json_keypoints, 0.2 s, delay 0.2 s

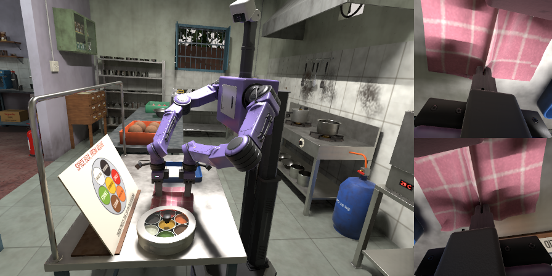R 470 111 28, -4 0 -100, 16 99 0, 2. L 342 133 28, 4 -1 -100, -17 -99 0, 3. Base. Camera 531 1045 573, -27 -92 -28, -96 26 6
{"right": {"points": [474.2, 111.1, 148.4, 468.1, 100.6, 28.5, 471.6, 122.3, 28.5]}, "left": {"points": [337.1, 134.7, 148.1, 340.1, 122.0, 28.2, 343.9, 144.9, 28.1]}, "base": [0.0, 0.0, 0.000]}

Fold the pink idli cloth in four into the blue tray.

{"right": {"points": [475.4, 110.8, 176.3, 469.4, 99.5, 56.4, 473.1, 122.3, 56.3]}, "left": {"points": [337.7, 134.8, 174.8, 339.7, 122.4, 54.9, 343.7, 145.6, 54.8]}}
